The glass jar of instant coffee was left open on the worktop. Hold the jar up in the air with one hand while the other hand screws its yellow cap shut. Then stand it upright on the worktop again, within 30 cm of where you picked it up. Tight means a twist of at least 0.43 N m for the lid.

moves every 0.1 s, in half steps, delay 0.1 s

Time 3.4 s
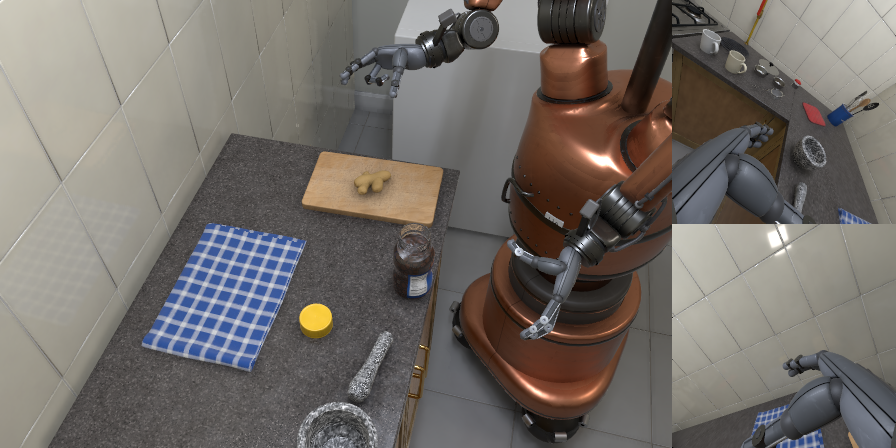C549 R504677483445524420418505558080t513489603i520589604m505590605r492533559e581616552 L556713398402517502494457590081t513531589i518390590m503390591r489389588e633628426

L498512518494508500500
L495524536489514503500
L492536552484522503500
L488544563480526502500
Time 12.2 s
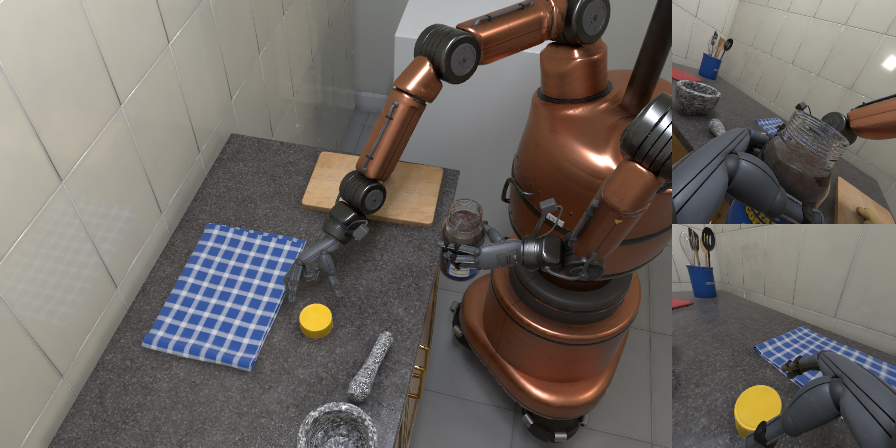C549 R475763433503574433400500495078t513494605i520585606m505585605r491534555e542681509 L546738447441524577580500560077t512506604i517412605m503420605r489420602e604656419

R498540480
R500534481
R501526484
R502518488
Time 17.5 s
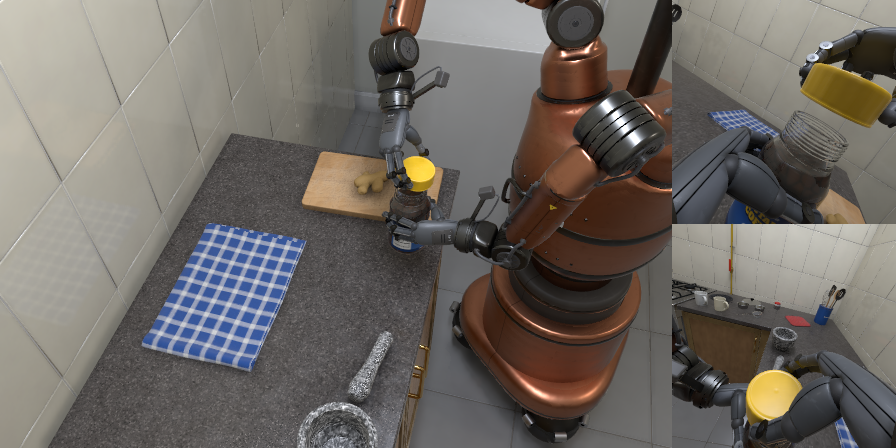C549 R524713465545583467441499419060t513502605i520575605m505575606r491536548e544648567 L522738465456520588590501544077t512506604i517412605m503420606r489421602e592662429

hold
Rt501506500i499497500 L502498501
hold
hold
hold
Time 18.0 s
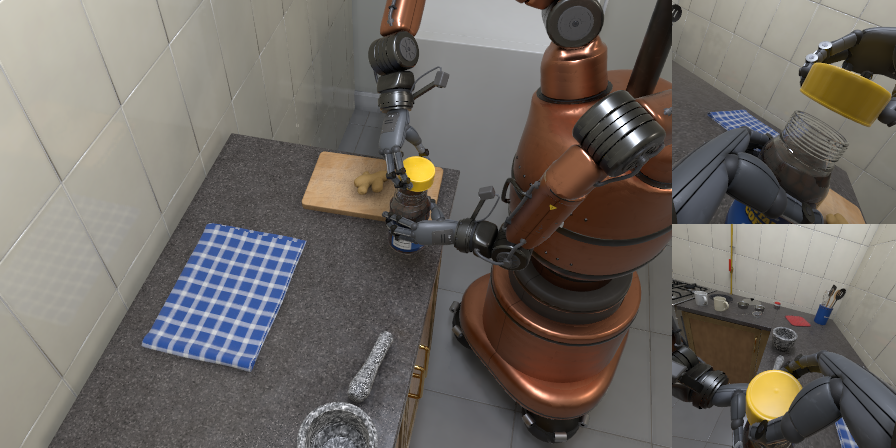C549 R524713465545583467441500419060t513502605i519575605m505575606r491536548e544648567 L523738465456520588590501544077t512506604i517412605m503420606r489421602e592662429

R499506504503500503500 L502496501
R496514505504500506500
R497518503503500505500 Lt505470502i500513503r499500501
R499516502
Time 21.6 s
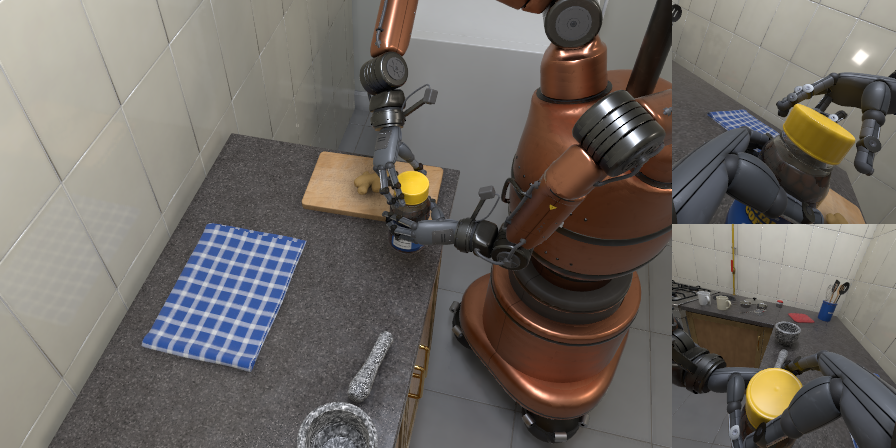C549 R522724466548581467443500417080t512493604i520585606m506586605r491534555e539658569 L523738465456520588590501544077t512506604i517412605m503420606r489421602e592662429

R505496497517490526500
R504496499516488528500r500500501
R504496499516488528500
R505498497516488528500
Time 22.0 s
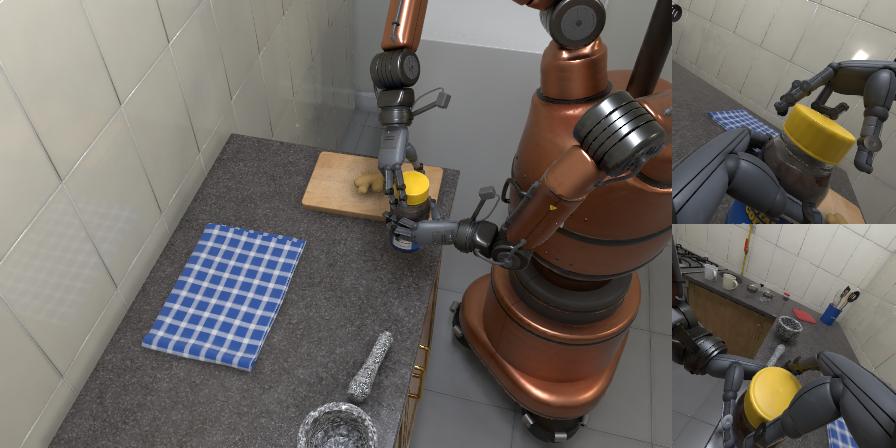C549 R522724466533593481450499413080t512493604i520585606m506586605r491534555e543648562 L523738465456520588590501544077t512506604i517412605m503420606r488421602e592662428

R505498497516486528500
R504498499514482528500
R504498499512480527500
R504498499510478526500
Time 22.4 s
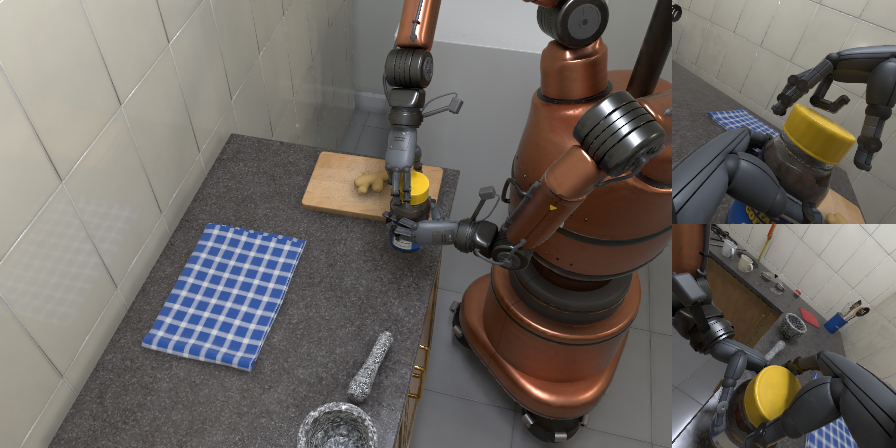C549 R522724466514599494461500408080t512493604i520585606m506586605r491534556e548640554 L523738465456520588590501544077t512506604i517412605m503420606r488421602e592662429

R504498499506472521500
R504498499503464516500e479526520
R502500501501448509500
R500498500501432503500
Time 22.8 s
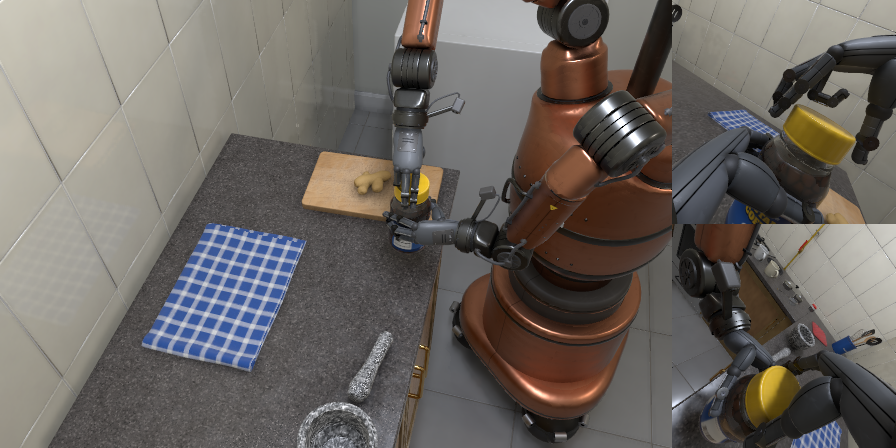C549 R522724466500600500490500400080t512493604i520585606m506586605r491534556e545644556 L523738465456520588590501544077t512506604i517412605m503420606r488421602e592662429

R497498501500418500500
R500496500500408500500 Lt505471503i500510503r499502501
R500498500500404500500
R502498501500404500500
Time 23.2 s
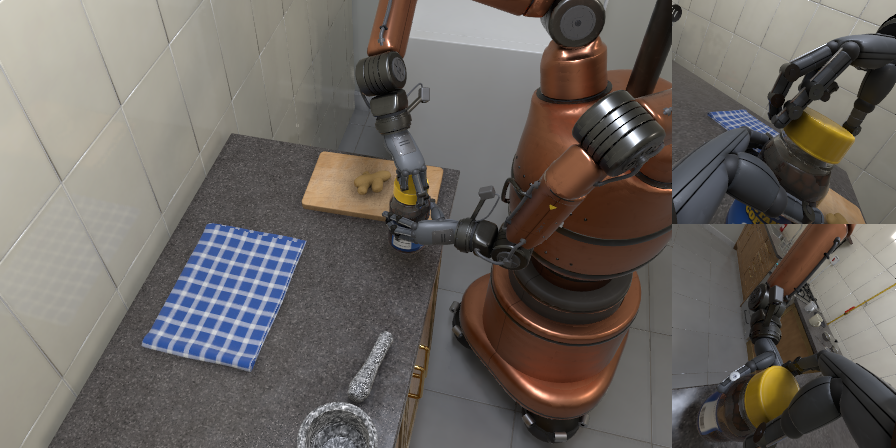C549 R522723466500600500545500410080t512493604i520585606m505586605r491534556e536661558 L523738465456520588590501544077t513506604i517412605m503419606r488420603e592662429

R502498501500404500500 Lt502472502m501512500r500505501
R502498501500406500500
R502500501500418500500
R502500501499438502500 Lt501473501i500512503m501513499r501503500
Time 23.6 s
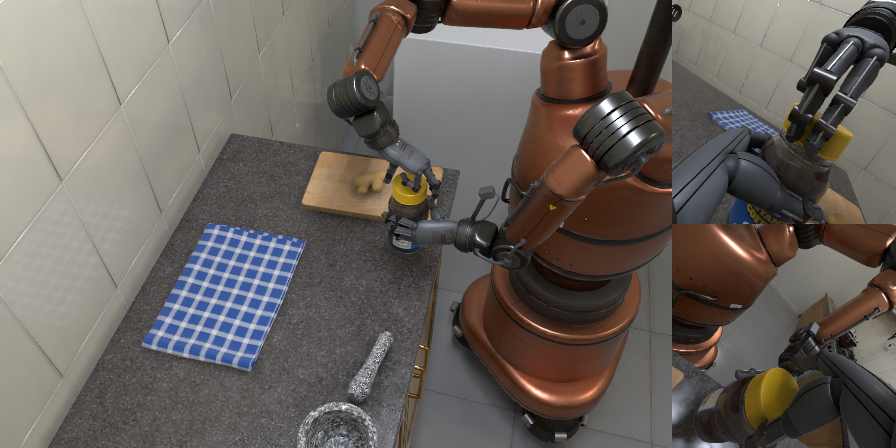C549 R522724466501600500591499460080t512493604i520585606m505586605r491534556e532673542 L523738465456520588590501544077t514504605i517411604m503418606r488420603e592662429

R501498503501466503500
R501498503502488501500
hold
Lt500474501i501511503m501514499r500505501
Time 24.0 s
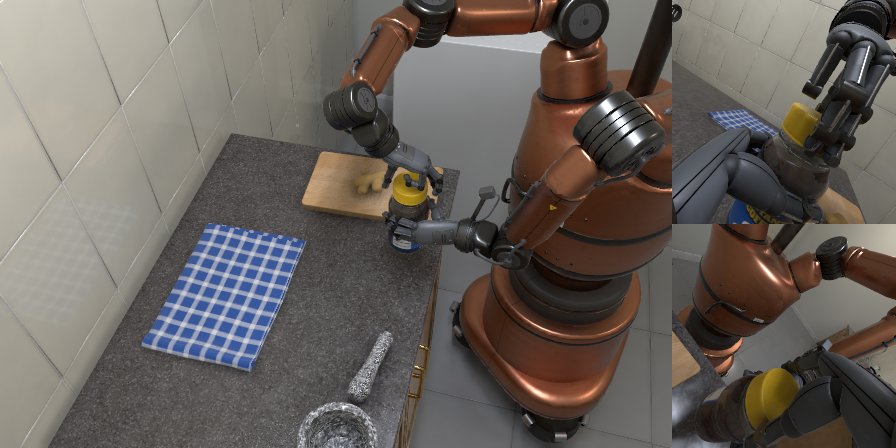C549 R522724466500600500598500481080t512493604i520585606m505586605r491534556e533675533 L523738465456520588590501544075t514503605i517412604m503418606r488420603e592662429

hold
R501498498
R499498497t500506500i500497500m500496500
R499498497i500497500
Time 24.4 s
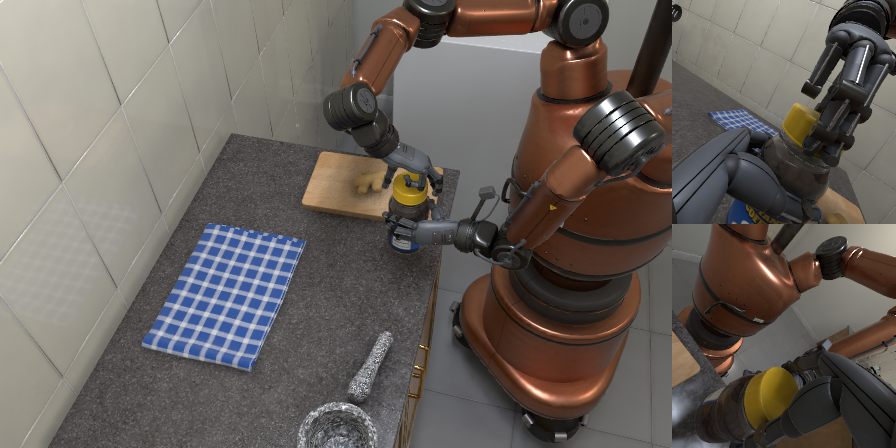C549 R522724465500600500598500481078t513494604i520584606m505585605r491534556e534675532 L523738465456520588590501544076t513503605i518412604m503418606r488420603e592662429

Rt500505500i500498500m500496500
Rt500504500i500505499m500495500
Rt500505500m500495500
Rt500505500m500495500 Lt500475501i500512503r501504500
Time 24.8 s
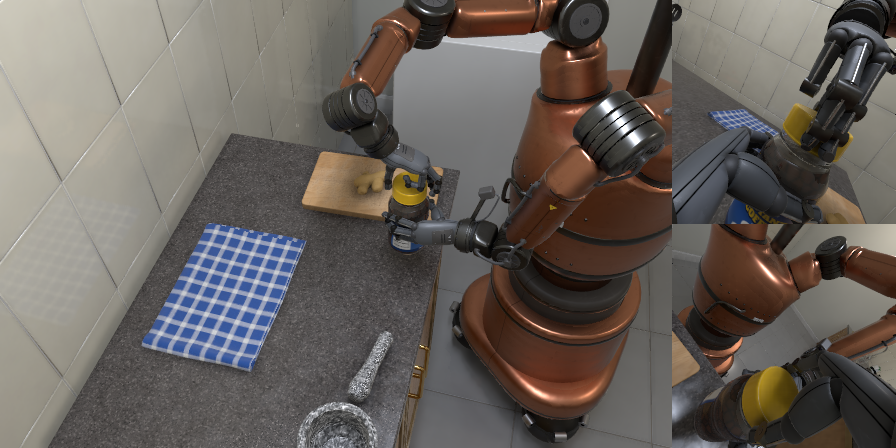C549 R522723465500600500598500481068t513501605i520584606m505579605r491534556e534675532 L523738465456520588590500544076t513503605i518412604m503418606r488420603e592662429

Rt500505500m500495500
Rt500505500m500495500
Rt500502500m500499500
Rt500506500i500499500m500498499r500500499
Rt500510500i500497501m500495499r500500497 Lr501505501
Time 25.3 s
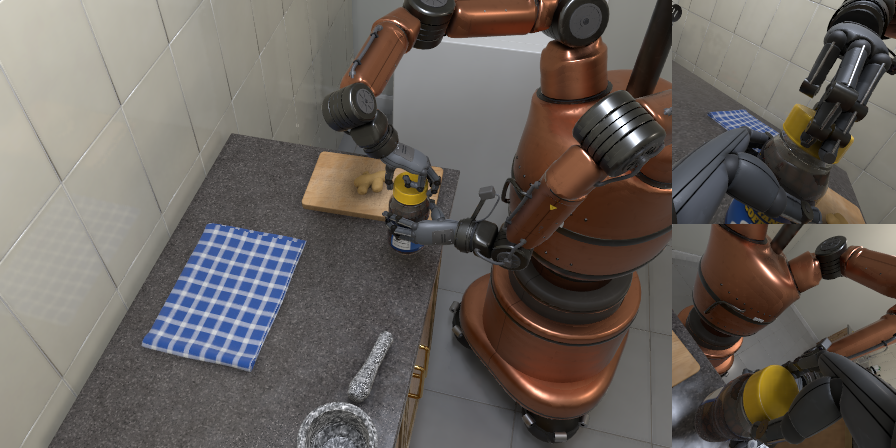C549 R522723465500600500598500481064t513504604i520585606m505577605r491534556e534675532 L523738465456520588590501544075t511504605i518413605m503418606r488420603e592662429

Rt500512500i500496501m500494500
R502498501500504500500t500513500m500493500
R502498501500518500500r500500498 L502496501500498500500
R501498503500536500500r500500498e493496542 L502496501500492500500
R501500503500558500500r500500498 L501496503500488500500
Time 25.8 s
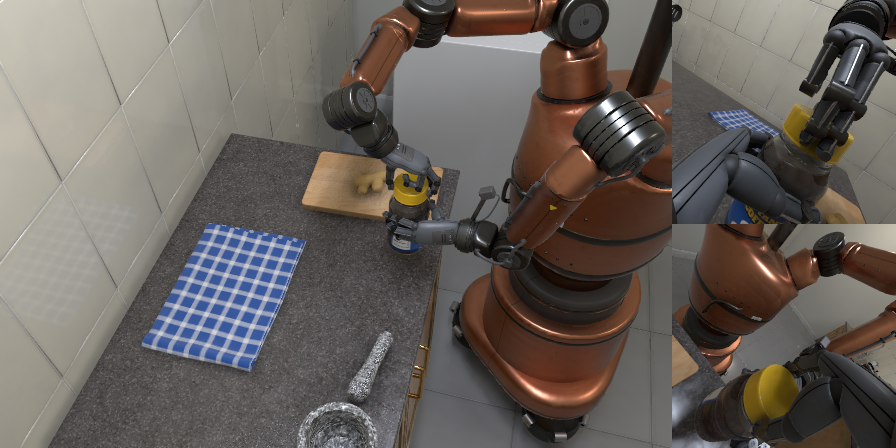C549 R522723465500600500596500472061t512506605i520582606m506577605r491534552e533675536 L523738465455520587589500546075t511504604i518413605m503419606r488420603e592662429

R502500501500578500500t502511499r500500498 L501498503500484500500t503474502i499510503
R504498501498586499500 L501496503500482500500
R504500501498586499500t503512500r500501498 L503496503500482500500
R504500501500584500500e518446561 L503496503500482500500t504474502m501513500r500504500
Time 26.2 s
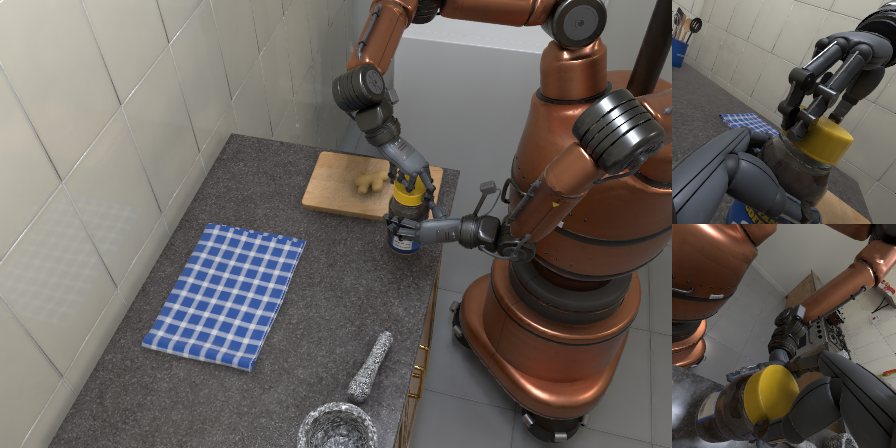C549 R522724465500600500566500425061t511505604i520582606m506576605r491534550e534667553 L523738465445519581583500556077t511504604i517412604m503419606r488420603e591662429

R504500499500586500500 L501498503500482500500
R503502499498586499500r500501498 L501498503500482500500
R503502499498586499500 L501496503500482500500
R504502499500576500500 L501494503500484500500
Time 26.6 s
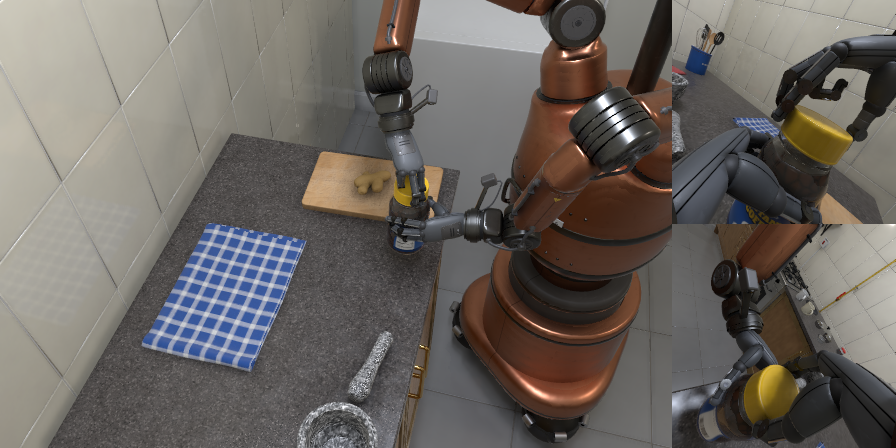C549 R522724466500600501509501400061t512505605i520582606m505576605r491535548e542649557 L523739465435519573575500566077t511504604i517412604m503419606r488420603e590662431

R504500499500566500500 L501494503500488500500
R503502499500560500500 L501496503500488500500
R500502500500552500500 L499494504500490500500
R500500500500546500500 L499494504500490500500
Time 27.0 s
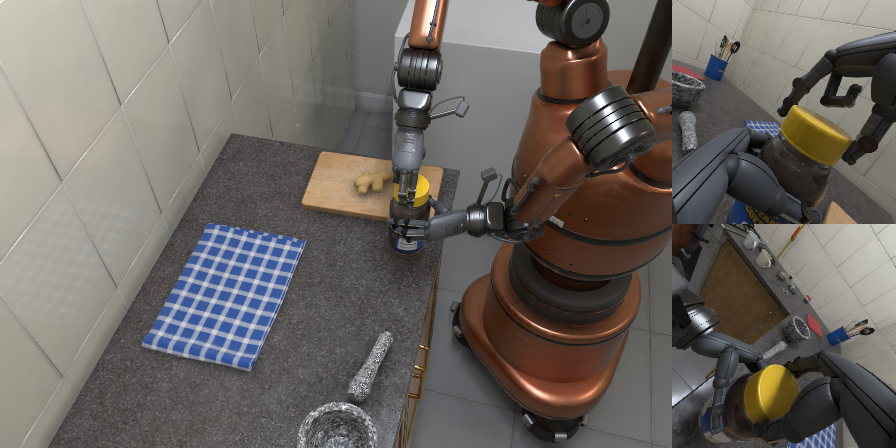C549 R522724465500600500466500406061t512505605i520582606m505576605r491536547e553634548 L523739465429519567569500573077t511504604i516412604m503419606r488420603e589662432

R500502500500544500500t504512499i499499500r500501499 L499494502497492501500
R503504499503544499500 L501494503498492499500
R501502498503548499500 L501494503500490500500t505474502
R500502500502550501500 L499494502499490502500
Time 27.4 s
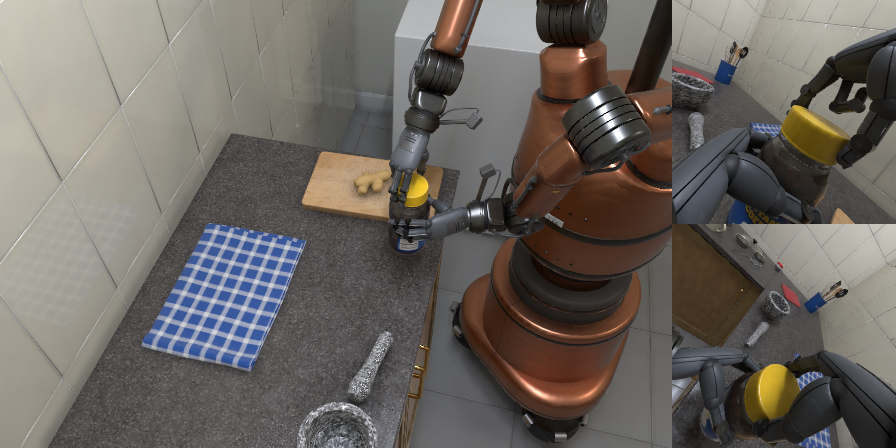C549 R522724466501600500434500425061t513506604i519582606m505577605r491536546e573623526 L523739465424519562563500578077t511504604i516412604m503419606r488420603e588663433

R500500500503554503500 L499494504497490501500
R501500498504564501500 L501494503498486499500
R501502498504576501500t502510500m499491499e577522416 L501494503500484500500
R499502497504584501500 L501494503499482502500
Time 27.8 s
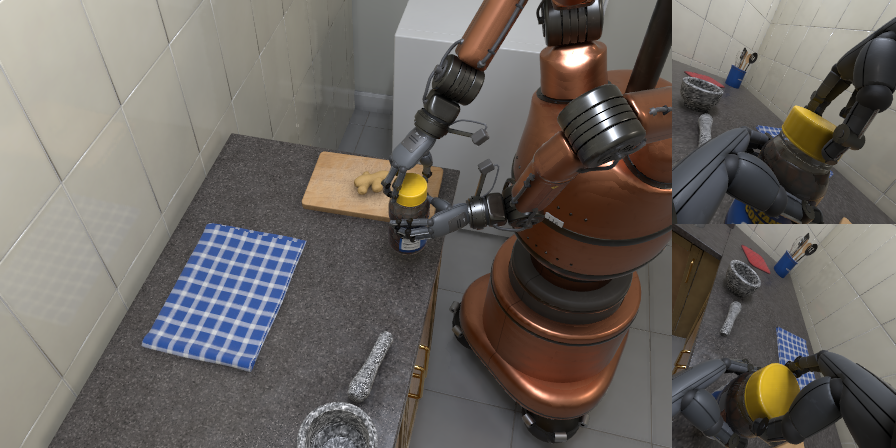C549 R522724466501600499411500454061t513506604i519583606m505577605r491537546e587624512 L522739465419520556557500582077t512504605i516412604m502419606r488420603e587663434

R499502497504586501500 L501496503500482500500
R501502498504586501500 L501496503500482500500
R503502499504586501500t501512500m500493500 L503496503500482500500
R503502497502576501500 L504496501498484499500
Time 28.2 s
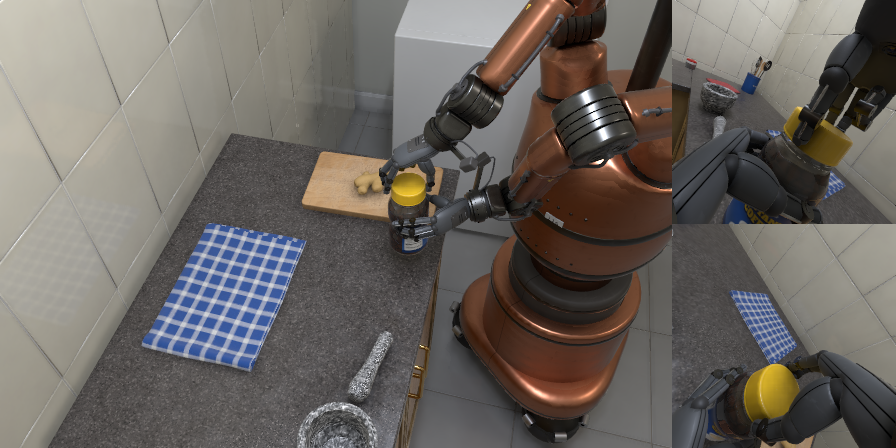C549 R522724466501600499403501522061t514505604i519582606m505576605r491537546e598633496 L522738465412519543544500590076t512504605i517412604m502419607r488420603e584665438

R501502496502560501500 L504496501498488499500
R501502498502536501500 L502496501500492500500
R503502499502514501500
Lt503475502r501505501
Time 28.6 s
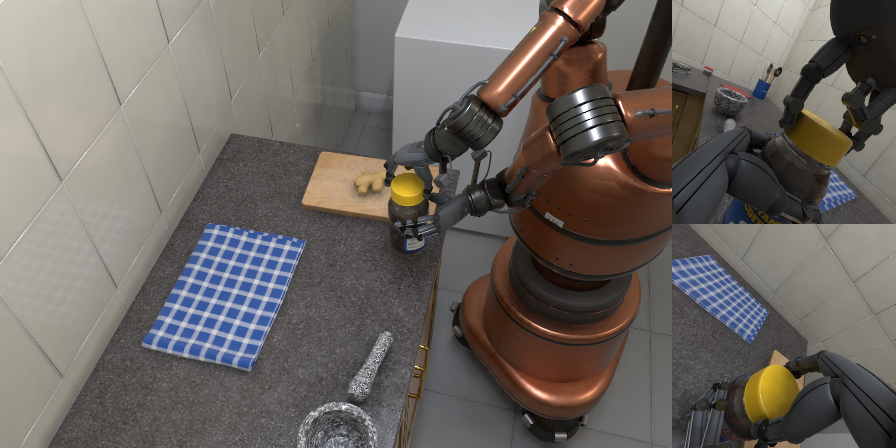C549 R522724465500600499417501555061t512505604i519582606m505576605r491537546e598637491 L522738465409520537538500593076t512504605i517412604m502419607r488420603e584666439

hold
Rt502514500m500492500r500500501
R503500499502504501500t503524498i500494502m500487499r500499501
R503500499502512501500t504534494i500488502m500482498 Lr501504500
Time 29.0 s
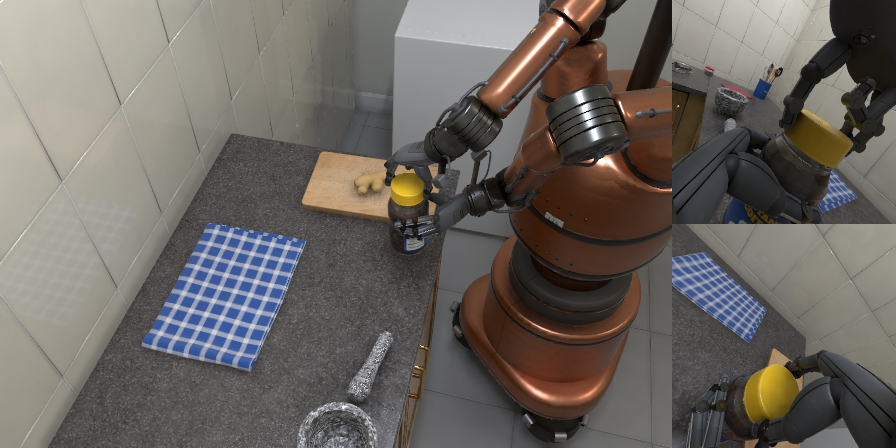C549 R522724465500600499418501557061t512506604i519582606m505576605r491536547e598637491 L522738465409520537538500593076t511504605i517412605m502419607r488420604e584666439

R503500499502526501500m500481497
R501498498502542501500t504534493
R501498498503554499500t506534493r500501500
R501498498503558499500
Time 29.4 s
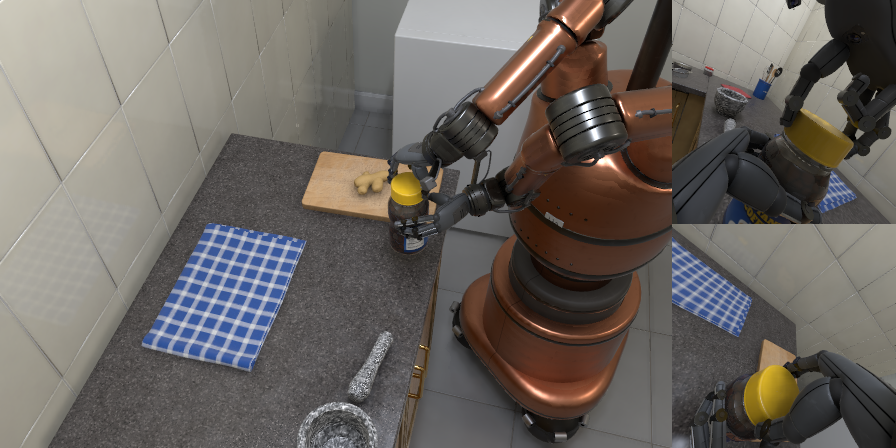C549 R522723465500600499437501577058t507507604i521579607m507576606r491536547e595642488 L522738465409519537538500593076t511504604i517412605m503419607r488420603e584666439

R503500499502558501500t511534493 L503498499
R503500499502552501500m497480496
R504498499503542499500t514534493i497490501m497479496
R503498499503534499500t516534493
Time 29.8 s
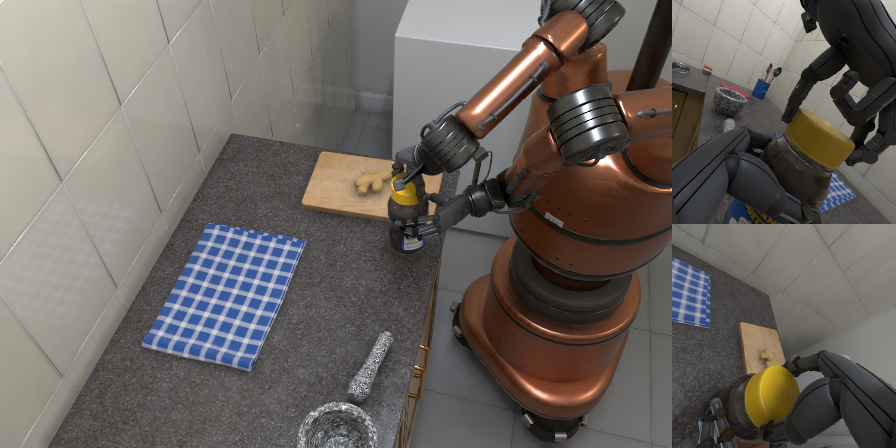C549 R522724465500600500468500595058t505507604i521579607m508577606r491537547e589650484 L523738465410519538539500592075t510505604i517415606m503419607r488420603e584666438

R503498499500524500500
Rt518534492 Lt506474502r500505501
hold
Rt519534492i496491501m496478496
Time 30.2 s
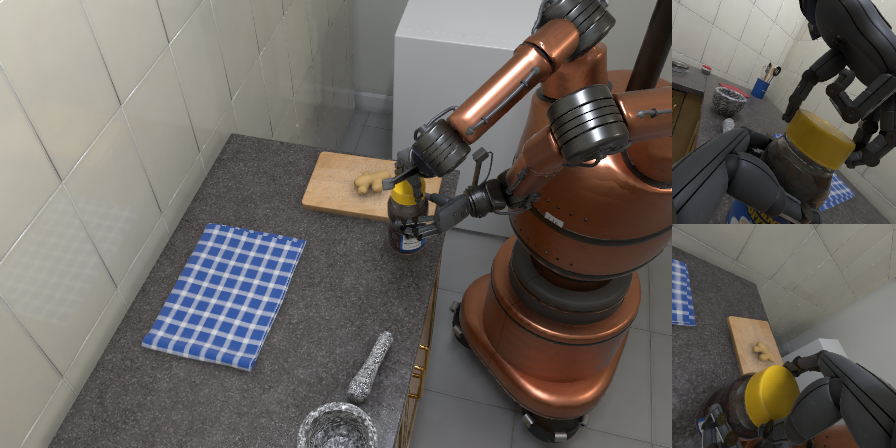C549 R522724465500600500476500597058t506508604i521579607m508577606r491537547e587652484 L523738465410519539539500592075t511505604i517415606m504419607r488420604e584666438

Rt515529495i497492501m497481497 Lt506474502i500507501r501504500
R502498501t507512500i499496501m498492500
Rt498499500i501500500m501500500
Rt499497500i500502500m501503500
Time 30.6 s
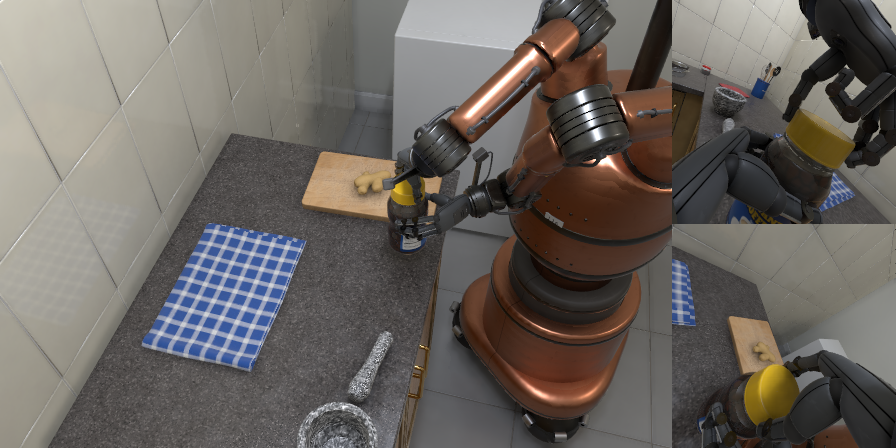C549 R522724465500600500476500597059t507507604i521580607m507577606r491537547e587652484 L523738465410519538539500592074t512505605i517417606m504419607r488420604e584666438

Rt500496500i500502500m501505500 Lt506474502i500506502m500513499
Rt503484499i499505499m499511500r500499503 Lm500514499r500505501
Rt505486499i498506498m498506500r500499504 Lt503475502
Rt505492499i498507497m498502499r500499504 Lr501504501
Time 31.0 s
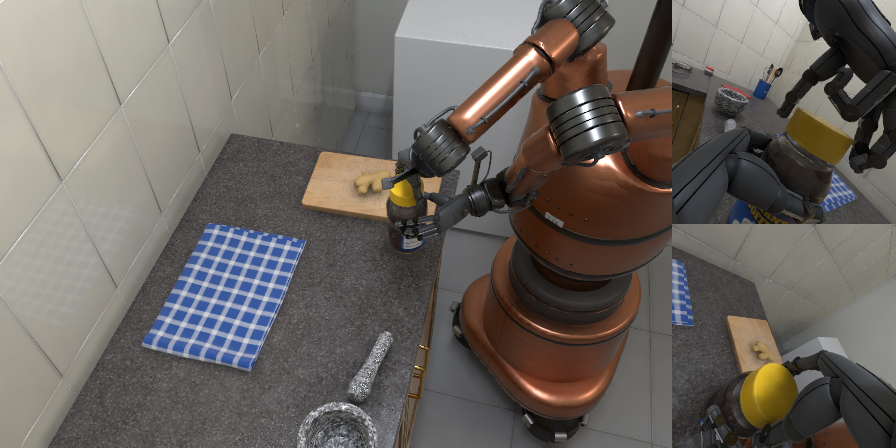C549 R522723465500600500478500597076t507496604i521584606m507585606r491536549e587652484 L522738465409520537538500593075t515504605i517414605m503419607r488420604e584666439

Rt504501500i499504498r500499504
Rt502503501r500499504 Lt500475502r501503500
Rt501498499m499504500r500499503
R502486501500494500500t501496499m499505500r500499502
